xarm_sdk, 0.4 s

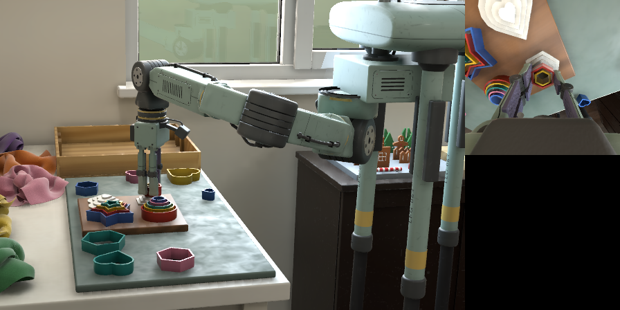R 651 -82 73, 0 0 -100, -49 -87 0, 38. Base. Camera 872 1527 547, -24 -94 -24, -97 24 2
arm.set_servo_cartesian([651.4, -82.1, 72.9, 179.8, 0.0, -29.4])
arm.set_gripper_position(267)
base.move(0.0, 0.0, 0.0)

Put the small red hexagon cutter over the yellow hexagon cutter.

arm.set_servo_cartesian([651.4, -82.1, 67.9, 179.8, 0.0, -29.4])
arm.set_gripper_position(226)
